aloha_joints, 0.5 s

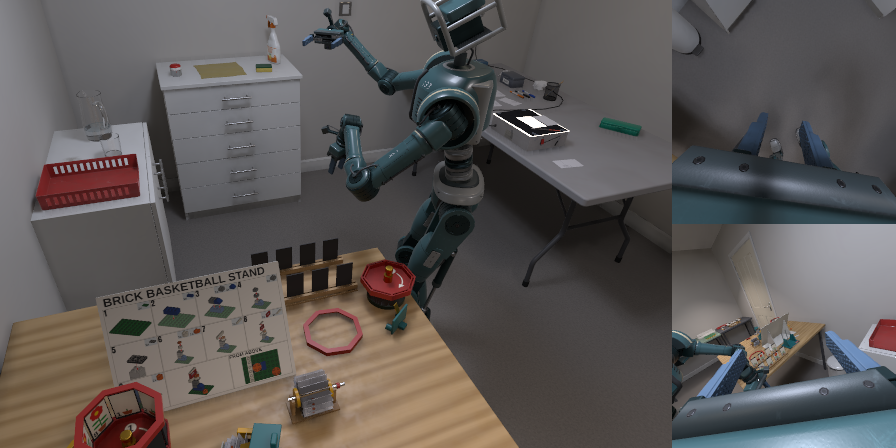R joints 58 38 -6 75 -63 88 -44, 543 -255 1312, 21 97 -7, 98 -22 -5, 110. L joints 48 20 -67 110 -138 94 44, 415 7 932, 25 -16 -95, -50 -87 2, 44. Torso joints 474. Base. Camera 149 1583 1789, 13 -81 -57, -98 -18 3
[0.839, 0.357, -1.168, 1.921, -2.403, 1.632, 0.768, 0.40, 1.015, 0.671, -0.105, 1.310, -1.094, 1.540, -0.775, 1.00, 0.474, 0.000, 0.000, 0.000]

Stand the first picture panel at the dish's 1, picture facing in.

[0.839, 0.357, -1.168, 1.920, -2.403, 1.631, 0.767, 0.40, 1.016, 0.670, -0.106, 1.308, -1.095, 1.540, -0.776, 1.00, 0.474, 0.017, -0.016, 0.066]
